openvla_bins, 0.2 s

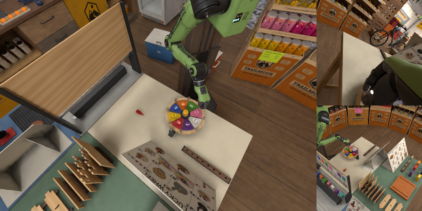R 263 -8 865, 1 56 83, 34 78 -53, 9, tips 14 35 124, 24 57 125, 6 61 126, -10 43 56. Base. Camera 849, -6 -46 -89

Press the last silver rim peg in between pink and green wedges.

128 128 128 128 128 128 22 128 128 128 128 128 128 128 127 128 128 128 128 128 128 128
